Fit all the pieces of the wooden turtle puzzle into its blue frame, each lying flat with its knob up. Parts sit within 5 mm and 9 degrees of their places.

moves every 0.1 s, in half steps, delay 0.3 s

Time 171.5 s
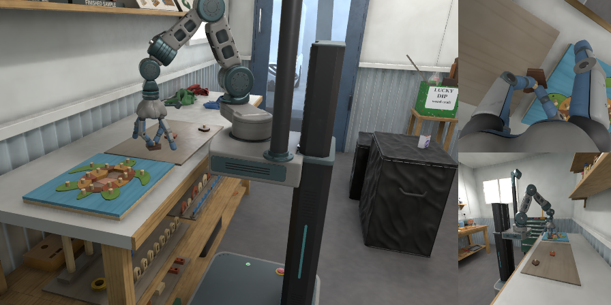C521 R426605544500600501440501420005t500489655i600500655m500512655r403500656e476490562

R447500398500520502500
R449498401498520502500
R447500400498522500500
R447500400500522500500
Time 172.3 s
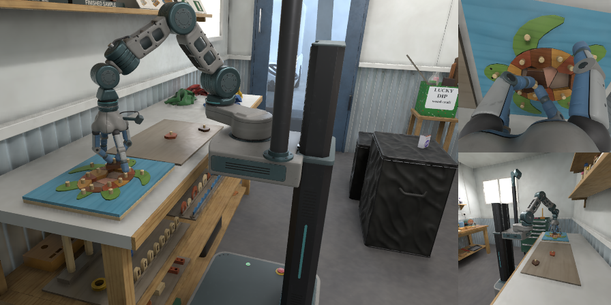C521 R405605504501600500419501441005t500489655i599500656m500512655r403500656e455498540

R485512470498506500500e485520482
R492516488e490516492
R496520496
R500522498
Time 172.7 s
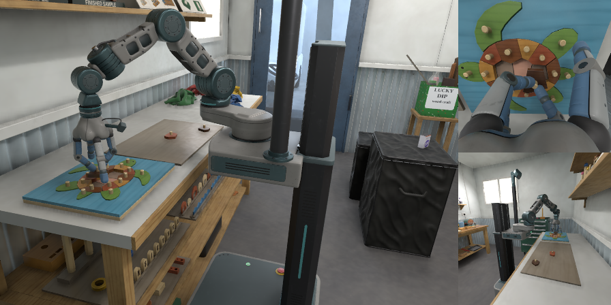C521 R398606490500600500414500450005t500489655i599500656m500512655r403500656e448504529

R500514498500500502500
hold
hold
R502504502498500502500
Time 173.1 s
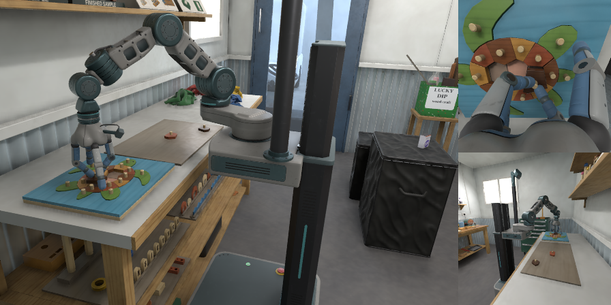C521 R397610489500600500413500450005t500489655i599500656m500512655r403500656e445507527

R502510502
R500512502498500502500
R498514500
R500514500
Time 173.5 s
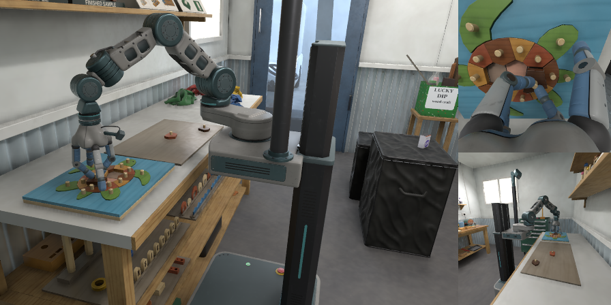C521 R397611489499600499413499450005t500489655i599500656m500512655r403500656e446507527

R500514500
R500510500
R498506500
R500502500
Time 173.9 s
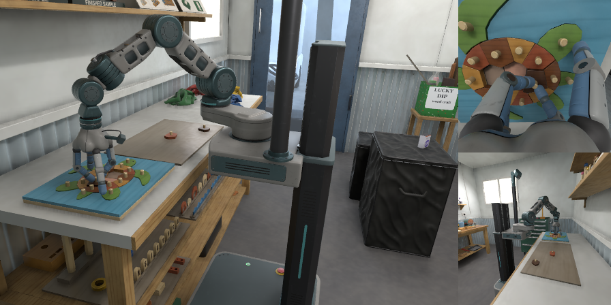C521 R397614489499600499413498450005t500489655i599500656m500512655r403500656e445508527

hold
Ri499500500m500466474
hold
Rt500516491m500473482
Rt500506497i501500500m500490495
Rt500499500m500501500
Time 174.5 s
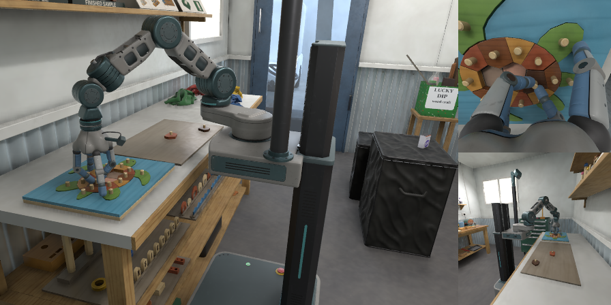C521 R397615489498600499413498450005t500489655i598500656m500512655r403500656e445508527

Rt500497500m500503500
Rt500495500m500505500
Rt500492501i512500493m500507501r487500493
Rt500492501i515500491m500507501r485500491
Rt500492502i515500491r482500488
R500498500t500493502i513500491r486500490
R500488500i510500492m500502501r489500492
